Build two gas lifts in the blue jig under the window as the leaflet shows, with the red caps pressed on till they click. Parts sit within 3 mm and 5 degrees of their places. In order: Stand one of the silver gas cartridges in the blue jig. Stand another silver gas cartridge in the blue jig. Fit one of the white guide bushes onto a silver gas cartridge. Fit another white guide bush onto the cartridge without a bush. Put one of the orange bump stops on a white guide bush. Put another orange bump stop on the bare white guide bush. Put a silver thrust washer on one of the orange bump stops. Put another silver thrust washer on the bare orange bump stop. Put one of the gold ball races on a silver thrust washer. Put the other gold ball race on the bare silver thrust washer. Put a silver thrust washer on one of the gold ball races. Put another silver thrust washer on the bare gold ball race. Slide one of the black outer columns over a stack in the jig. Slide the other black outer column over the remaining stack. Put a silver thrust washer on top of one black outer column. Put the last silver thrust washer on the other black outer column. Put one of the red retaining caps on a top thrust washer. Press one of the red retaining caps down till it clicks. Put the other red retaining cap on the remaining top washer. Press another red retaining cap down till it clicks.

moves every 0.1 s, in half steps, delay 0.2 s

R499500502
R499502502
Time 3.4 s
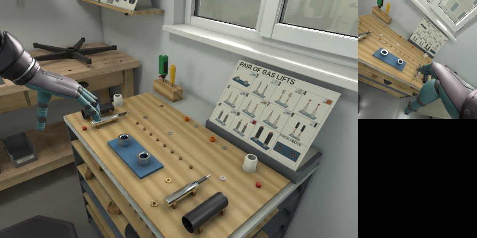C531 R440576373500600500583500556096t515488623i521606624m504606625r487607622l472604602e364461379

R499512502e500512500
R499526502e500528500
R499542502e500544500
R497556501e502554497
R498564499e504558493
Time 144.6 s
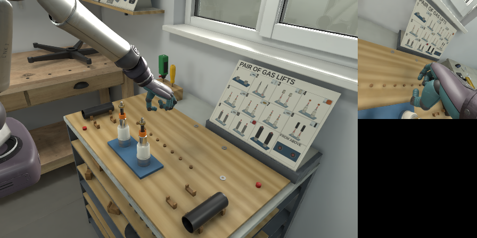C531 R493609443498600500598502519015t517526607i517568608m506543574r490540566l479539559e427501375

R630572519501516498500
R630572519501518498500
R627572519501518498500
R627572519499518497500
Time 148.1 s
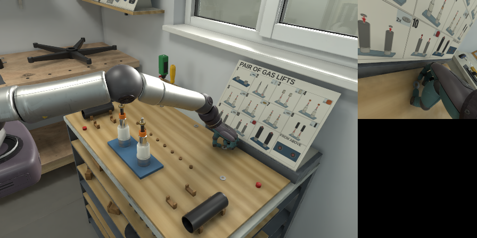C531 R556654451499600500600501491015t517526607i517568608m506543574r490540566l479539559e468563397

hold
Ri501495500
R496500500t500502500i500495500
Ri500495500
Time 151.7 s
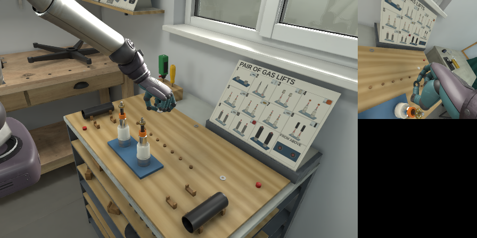C531 R488601429500600501600500492008t518531607i518561608m506545563r490542556l478541551e418497373

R456514460
R479516477
hold
hold
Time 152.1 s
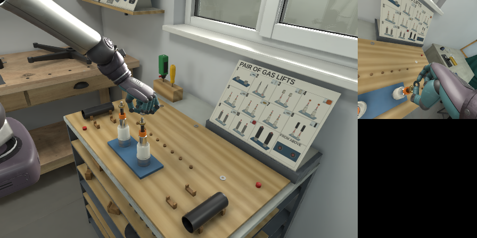C531 R477600421500600501600501492008t518531607i518561608m506545563r490542556l478541551e401492372

hold
R498500499
hold
hold
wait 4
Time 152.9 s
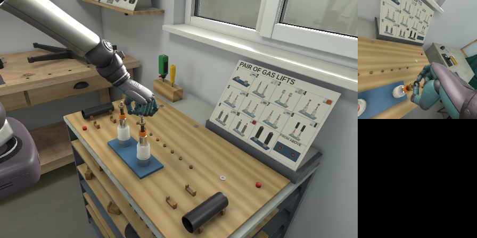C531 R476601420499600501600501492008t518531607i518561608m506545563r490542556l478541551e400492372

R500500496
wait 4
R498500499t499503498i501494497r500501500
R499504497498500499500
R499508497
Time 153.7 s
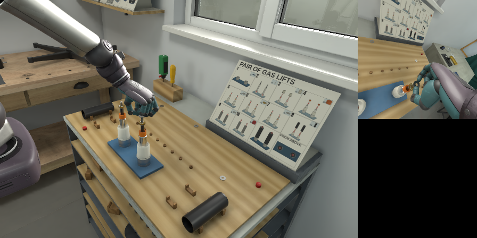C531 R477601420499600501600501492008t518531607i518561608m506545563r490542556l478541551e400492372

R499512497
R498512499
R498512499
R498512499
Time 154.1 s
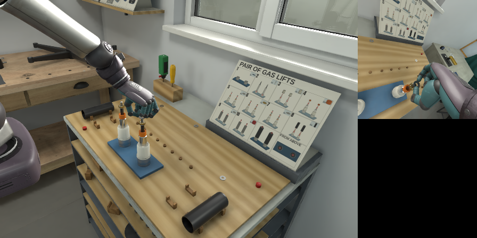C531 R477603420500600500600500492008t518531607i518561608m506545563r490543556l478541551e402492372

R499512497
R499512497
R499512497
R498512499
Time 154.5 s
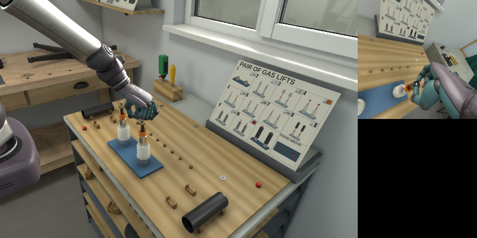C531 R477605420499600500600501492008t518531607i518561608m506545563r490543556l478541551e404492372

R498512499
R498510499
hold
hold
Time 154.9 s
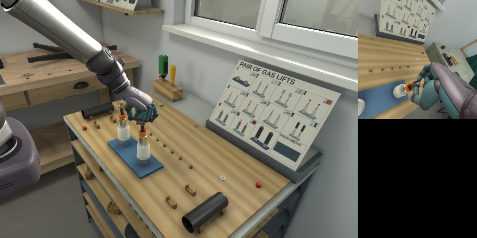C531 R477607420499600500600501492008t518531607i518561608m506545563r490543556l478541551e406493373

R499498497
hold
hold
hold
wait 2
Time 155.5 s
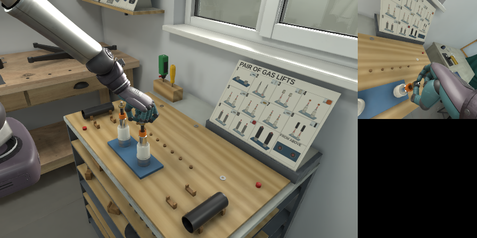C531 R477607420499600500600501492008t518531607i518561608m506545563r490543556l478541551e406493373

Rt500502499i501496498
Rt500501500i500499500
Rt500498500i500502500
Rt500496500i500504500
Rt500496500i500505500m500500501
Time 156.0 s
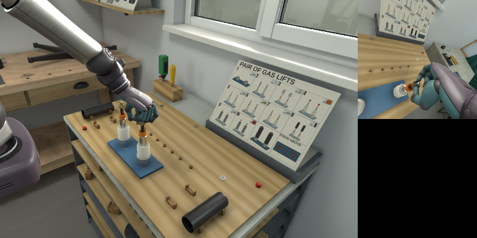C531 R477607420499600500600501492008t518531607i518561608m506545563r490543556l478541551e406493373

Rt500498500i499504500m500499505r500500503l500499504
Ri499502500m500498507r500499504l500499503
Rm500498508r500498507l501497504
Rm500500506r500499504l501499504
